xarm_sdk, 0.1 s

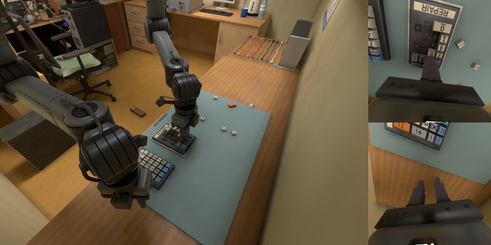R 348 -270 99, 0 0 -100, 87 49 0, 28. L 319 12 52, 0 0 -100, 0 100 0, 0. Base. Camera 527 -349 537, -35 61 -71, 85 52 2
right.set_servo_cartesian([347.6, -269.7, 99.2, 179.9, -0.3, 119.6])
right.set_gripper_position(255)
left.set_servo_cartesian([318.7, 12.3, 52.0, 179.8, -0.2, -179.7])
left.set_gripper_position(0)
base.move(0.0, 0.0, 0.0)

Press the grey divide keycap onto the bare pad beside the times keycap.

right.set_servo_cartesian([347.9, -270.4, 99.9, 179.9, -0.2, 119.6])
left.set_servo_cartesian([318.7, 13.8, 51.5, 179.7, -0.1, -179.7])
left.set_gripper_position(2)
base.move(0.2, 0.1, 0.0)
